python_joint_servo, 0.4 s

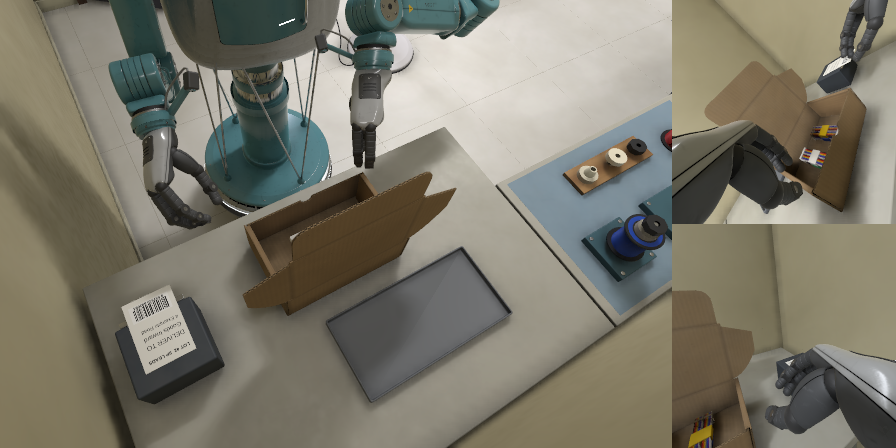R joints 23 2 2 125 5 -74 53, 581 -211 137, 55 52 -65, 76 -63 15, 26, tips 15 27 124, 21 67 125, 4 67 125. L joints 71 29 -62 116 28 -83 48, 557 62 141, 25 -1 -97, -90 36 -23, 25, tips 15 -27 124, 21 -67 125, 4 -67 126. Torso joints 241. Base. Camera 955 -173 742, -41 21 -88, 34 94 7
right.servo_j([0.408, 0.028, 0.035, 2.182, 0.085, -1.284, 0.929])
right.gripper.move(0.026)
right.move_thumb(0.015, 0.027, 0.124)
right.move_index(0.021, 0.067, 0.125)
right.move_middle(0.004, 0.067, 0.125)
left.servo_j([1.236, 0.505, -1.079, 2.022, 0.492, -1.442, 0.838])
left.gripper.move(0.025)
left.move_thumb(0.015, -0.027, 0.124)
left.move_index(0.021, -0.067, 0.125)
left.move_middle(0.004, -0.067, 0.126)
torso.move(0.241)
base.move(0.000, 0.000, 0.000)

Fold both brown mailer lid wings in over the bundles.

right.servo_j([0.393, 0.156, -0.017, 1.928, 0.223, -0.800, 0.929])
right.gripper.move(0.019)
right.move_index(0.021, 0.066, 0.126)
right.move_middle(0.004, 0.066, 0.126)
left.servo_j([1.095, 0.581, -0.996, 2.098, 0.330, -1.331, 1.058])
left.move_index(0.021, -0.066, 0.126)
left.move_middle(0.004, -0.067, 0.125)
